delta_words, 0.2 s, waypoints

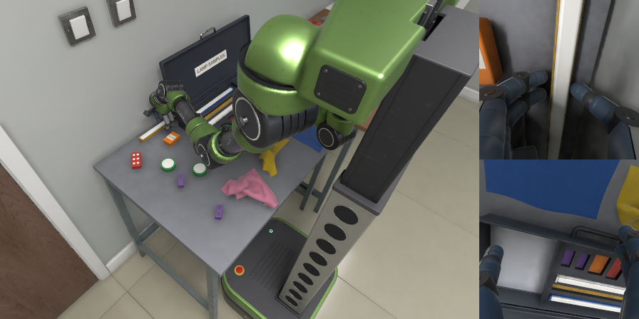R 227 810 1072, 0 100 0, -31 0 -95, 126, tips 0 -75 146, 12 74 147, -12 74 147. L -272 940 956, -5 100 4, -78 -7 62, 27, tips 0 22 145, 12 -22 147, -12 -22 147. Base. Camera 1761, 4 77 63, 100 -5 0

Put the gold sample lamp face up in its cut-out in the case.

R left 1 away 1 tipaway 0t500500500i500500500m500500500 L left 2 down 1 away 1 tipnear 1 tipright 1 close 11t500496500i500507500m500507499 B500500500
